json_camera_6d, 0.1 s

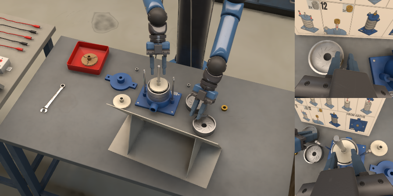R 45 -110 1680, 2 97 22, -100 2 0, 38. L 200 70 1680, -34 89 29, -84 -43 34, 21. Base. Camera 1426, -1 -61 -79
{"right": {"position": [0.045, -0.110, 1.680], "rotation": [0.003, 0.222, -0.975, -1.000, 0.019, 0.001], "gripper": 0.038}, "left": {"position": [0.200, 0.070, 1.680], "rotation": [-0.427, 0.125, -0.896, -0.838, -0.428, 0.339], "gripper": 0.021}, "base": [0.000, 0.000, 0.000]}

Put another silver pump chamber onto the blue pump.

{"right": {"position": [0.020, -0.142, 1.679], "rotation": [0.010, 0.221, -0.975, -1.000, 0.026, -0.004], "gripper": 0.038}, "left": {"position": [0.198, 0.081, 1.691], "rotation": [-0.427, 0.125, -0.896, -0.838, -0.427, 0.339], "gripper": 0.021}, "base": [0.000, 0.000, 0.000]}
